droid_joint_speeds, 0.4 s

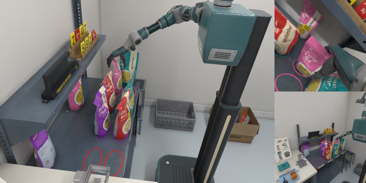R joints 51 70 -80 95 50 -28 34, 543 -334 195, 5 0 -100, 98 18 5, 90, tips 15 -6 125, 21 100 125, 4 99 125, -13 99 122, -28 100 105. Torso joints 789. Base. Camera 304 945 850, 6 -83 -55, -99 -11 5

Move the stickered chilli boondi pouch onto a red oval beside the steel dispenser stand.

[0.08, 0.00, 0.01, 0.01, 0.11, -0.08, -0.08, 0.07, 0.000, 0.000, 0.000, 0.000, 0.000, 0.000, 0.000, 0.000, 0.000, 0.000, 0.000, 0.000, 0.000, 0.000, 0.000, 0.000, 0.000, 0.000, 0.000]
